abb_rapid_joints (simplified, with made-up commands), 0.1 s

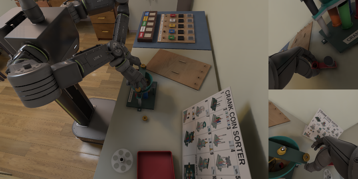R joints 118 35 -120 118 66 -76 107, 510 -132 1015, 0 0 -100, 94 -34 0, 52, tips 12 7 104, 20 72 105, 6 71 105, -8 34 55, -18 33 50. L joints 95 35 -133 125 29 -68 120, 440 129 834, 0 0 -100, -100 -9 0, 21, tips 13 -22 104, 20 -56 105, 5 -55 105, -8 -35 47, -18 -35 43. Torso joints 721. Base. Camera 629 -543 1556, -19 57 -80, 98 19 -10
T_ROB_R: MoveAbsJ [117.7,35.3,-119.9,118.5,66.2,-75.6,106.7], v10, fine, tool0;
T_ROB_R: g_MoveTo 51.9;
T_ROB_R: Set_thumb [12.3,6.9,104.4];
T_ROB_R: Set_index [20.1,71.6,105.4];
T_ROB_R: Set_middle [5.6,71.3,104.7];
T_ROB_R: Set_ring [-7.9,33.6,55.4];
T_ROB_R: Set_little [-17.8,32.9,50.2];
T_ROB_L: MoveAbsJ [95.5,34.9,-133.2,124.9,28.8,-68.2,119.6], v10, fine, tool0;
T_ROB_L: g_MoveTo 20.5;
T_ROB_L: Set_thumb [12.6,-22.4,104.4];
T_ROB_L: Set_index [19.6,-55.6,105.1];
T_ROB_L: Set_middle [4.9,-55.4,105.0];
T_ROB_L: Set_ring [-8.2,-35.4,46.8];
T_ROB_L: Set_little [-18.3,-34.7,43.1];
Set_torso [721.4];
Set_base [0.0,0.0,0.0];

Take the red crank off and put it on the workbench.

T_ROB_R: MoveAbsJ [117.8,35.2,-119.8,118.4,66.3,-75.7,106.6], v10, fine, tool0;
T_ROB_R: g_MoveTo 52.0;
T_ROB_R: Set_thumb [12.4,6.2,104.3];
T_ROB_R: Set_index [20.1,71.8,105.4];
T_ROB_R: Set_middle [5.5,71.4,104.7];
T_ROB_R: Set_little [-17.7,32.9,50.3];
T_ROB_L: MoveAbsJ [95.5,34.9,-133.2,125.0,29.0,-68.2,119.5], v10, fine, tool0;
T_ROB_L: g_MoveTo 19.6;
T_ROB_L: Set_thumb [12.1,-21.7,104.4];
T_ROB_L: Set_index [19.7,-55.6,105.1];
T_ROB_L: Set_ring [-8.3,-34.7,47.3];
T_ROB_L: Set_little [-17.8,-33.9,43.8];
Set_base [0.0,-0.1,0.0];
